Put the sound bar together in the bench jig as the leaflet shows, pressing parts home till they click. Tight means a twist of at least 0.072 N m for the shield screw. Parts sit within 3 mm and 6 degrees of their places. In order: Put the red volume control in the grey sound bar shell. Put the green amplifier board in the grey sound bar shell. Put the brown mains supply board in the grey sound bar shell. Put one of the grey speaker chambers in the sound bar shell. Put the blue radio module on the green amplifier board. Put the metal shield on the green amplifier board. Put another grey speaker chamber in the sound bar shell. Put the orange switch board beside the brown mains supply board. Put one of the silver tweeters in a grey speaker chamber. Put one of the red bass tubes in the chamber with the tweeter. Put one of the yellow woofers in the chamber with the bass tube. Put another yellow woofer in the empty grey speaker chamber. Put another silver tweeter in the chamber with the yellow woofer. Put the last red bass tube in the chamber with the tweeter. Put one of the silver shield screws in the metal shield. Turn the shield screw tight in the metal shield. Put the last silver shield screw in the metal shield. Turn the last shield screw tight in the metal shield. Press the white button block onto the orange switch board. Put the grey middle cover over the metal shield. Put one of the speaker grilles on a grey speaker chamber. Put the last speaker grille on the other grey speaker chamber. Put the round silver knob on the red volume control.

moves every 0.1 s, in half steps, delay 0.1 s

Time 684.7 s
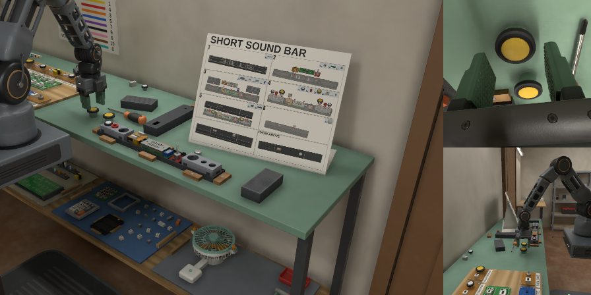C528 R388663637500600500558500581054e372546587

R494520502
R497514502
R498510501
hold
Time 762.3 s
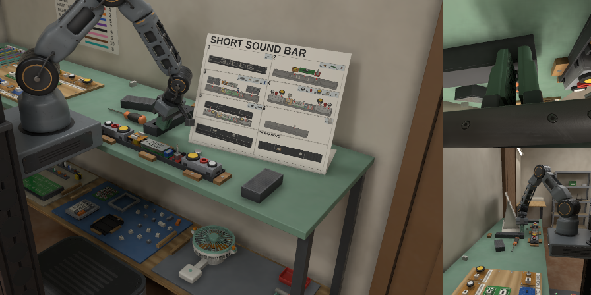C528 R455665603467592522446500416008e425549578

R499508498
R500504500
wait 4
R500500500
R500500500500500500510
hold
hold
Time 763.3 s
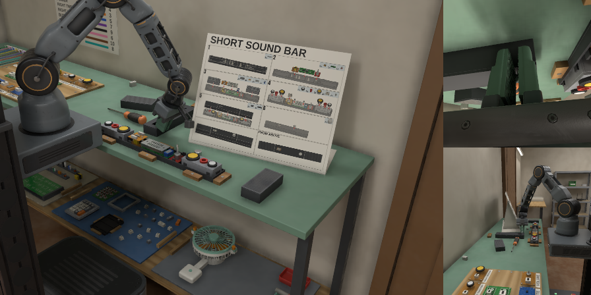C528 R455666602467592522446500416008e426550578

hold
hold
hold
hold
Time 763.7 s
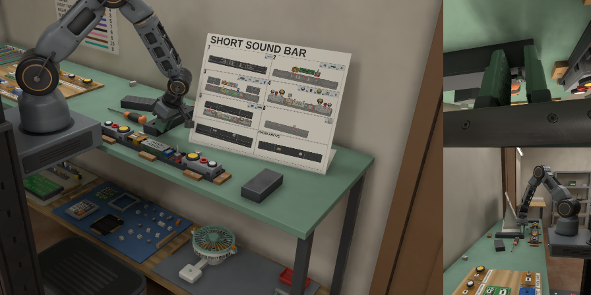C528 R455666602467592522446500416018e426550578

R500498500499500498500
R500496500
R500494500495500494500
R500494500493500488500
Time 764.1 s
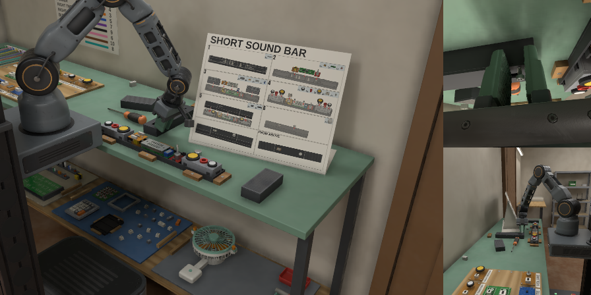C528 R455666602468592521446500416018e426550578

R500494500488500482500
R500494500485500478500
R500494500484500477500
R502494499484500477500
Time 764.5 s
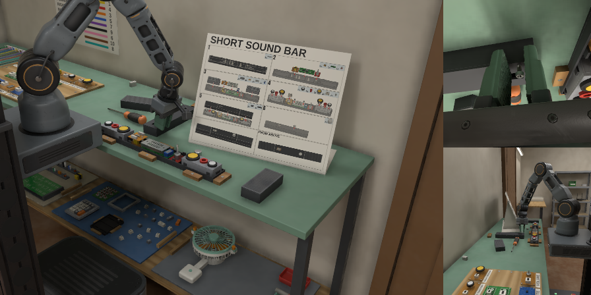C528 R455664602481597513446500416018e421546579

R502494499484500477500
R500494500485500478500
R500496500490500485500
R502498499495500491500
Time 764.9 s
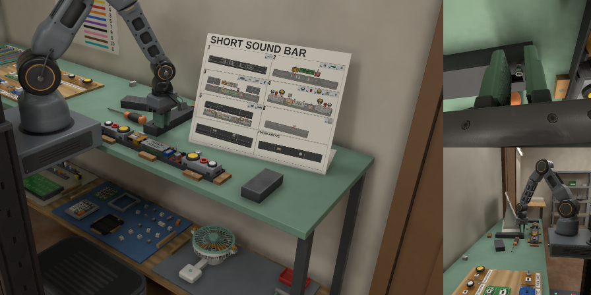C528 R455663602497600502445500416018e415542581

R502498499496500495500
hold
hold
hold
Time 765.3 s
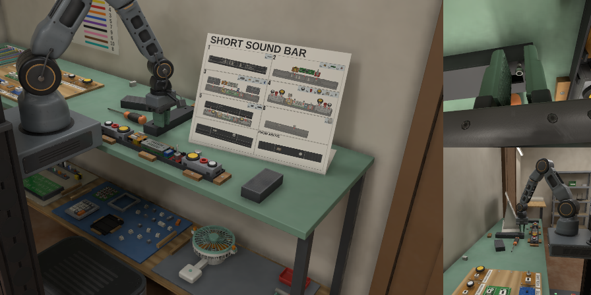C528 R455663602500600500445500416018e414542582

R500502500500500500482
hold
R500500500
hold
hold
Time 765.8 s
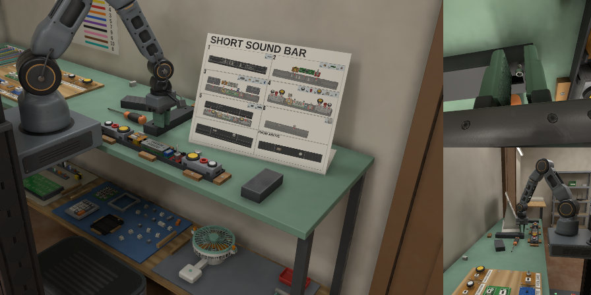C528 R455663602500600500445500416014e414542582

hold
hold
R500496500
R500490500
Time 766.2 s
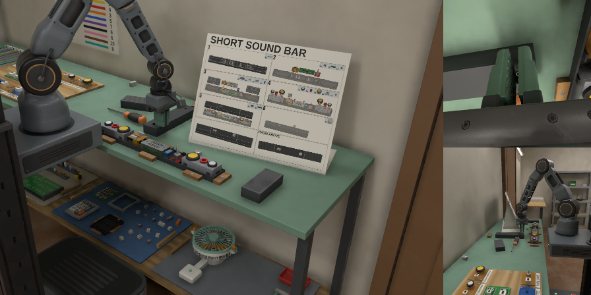C528 R455663602500600500445500416008e414542582

R501484492
R504478482
R508478465500502500500
R512482447
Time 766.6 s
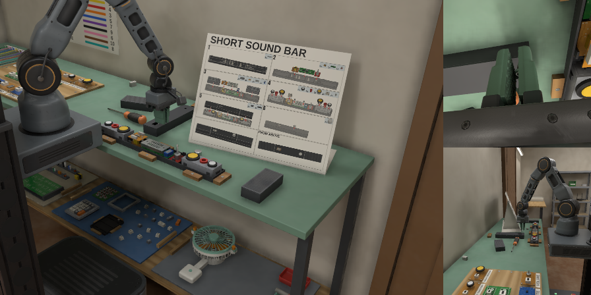C528 R455660600500600500445500416008e412540580

R516490426500502500500
R520498413500504500500
R522506406
R521514407499504498500
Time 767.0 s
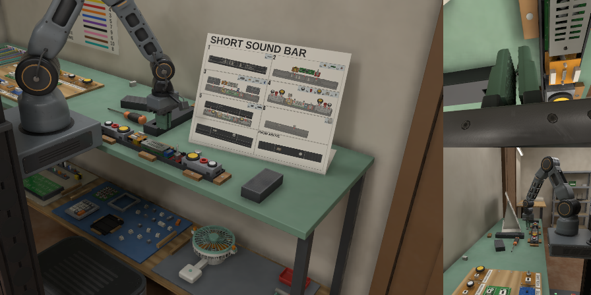C528 R459657583500600501443501418008e411538572

R518516419
R515516435
R511514456498502501500
R506510472
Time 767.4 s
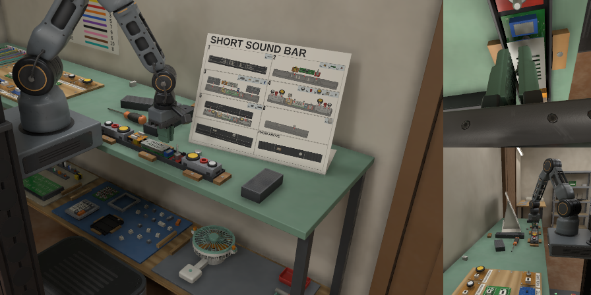C528 R463660568501600500442501418008e415540565

R503506488
R502502496
R502500499
hold
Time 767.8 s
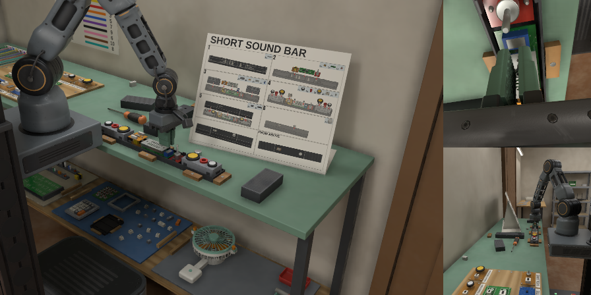C528 R464662564500600500442500419008e417541563

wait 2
R498502501
R498504501
R498508501500500497500
R500508500
R500508500
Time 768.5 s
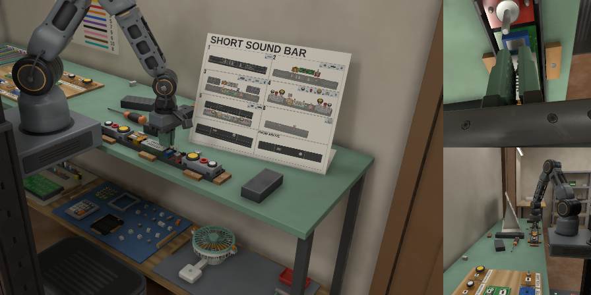C528 R464663565501600500442500419008e417541563

R500508500
hold
hold
R500502500
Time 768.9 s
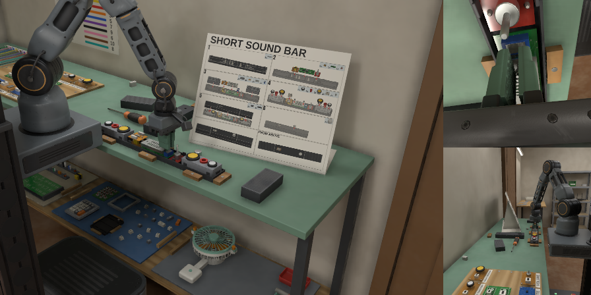C528 R464664565501600500442501419008e418542563

hold
R500500500
hold
R500500500
R500504500
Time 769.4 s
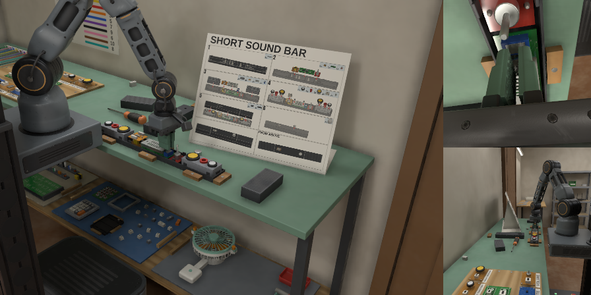C528 R463664564501600500442501419008e419542563

R500504500
R500504500
R500504500
R500504500
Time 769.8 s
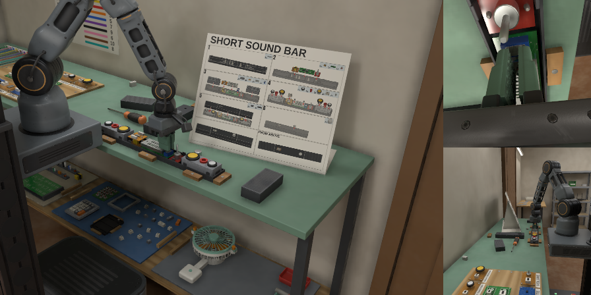C528 R463665564501600500442501419008e419543563

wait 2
R499502498500522500505
R496500495500550500500
R493500495500582500500
R491500495500604500500
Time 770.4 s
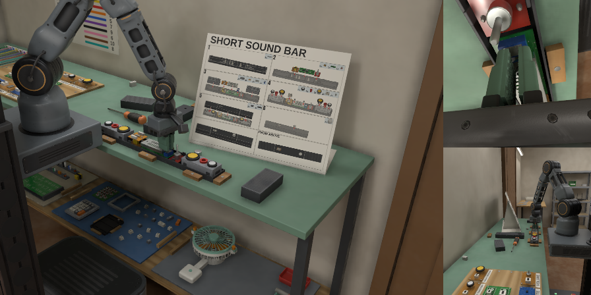C528 R463665564501600500433501426008e419543563

R488500497500616500500
R487500500500620500500
R487500503500620500500
R488500504500620500500
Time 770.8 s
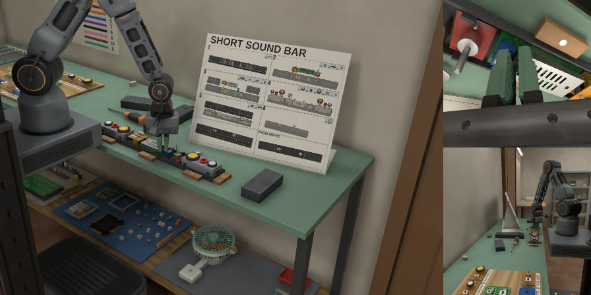C528 R461665563501600499400501494008e418542563

R491500507501620502500
R492500509500614500500
R495500509500594500500
R498500507502568499510
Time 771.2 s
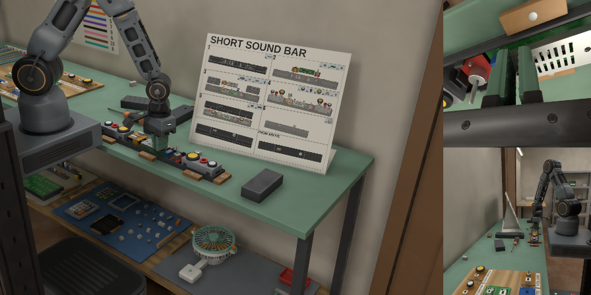C528 R458665564500600500432500573008e417541563

R499500506502538499504
R501500502
hold
R500500500
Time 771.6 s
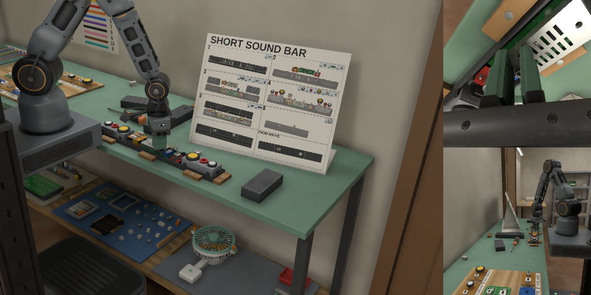C528 R458665565500600500469500595015e417541564

hold
hold
hold
hold
R510502503500488500500
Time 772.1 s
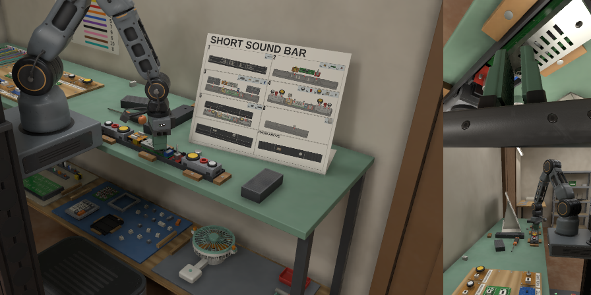C528 R458665565500600500468500595012e417541564

R518504506500472500500
R515504506500440500500
R507502502500410500500
R503500500500394500500
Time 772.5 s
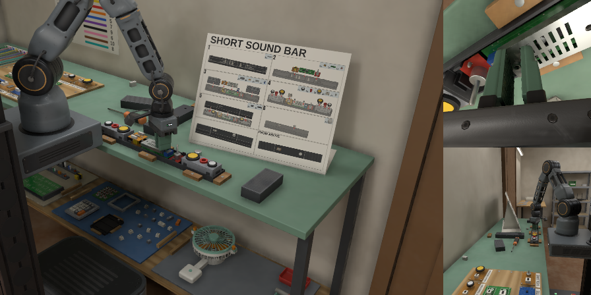C528 R461666566500600500440500580012e419542564

R503500500500388500500
R500500500500388500500
R500500500500388500500
R500500500500386500500
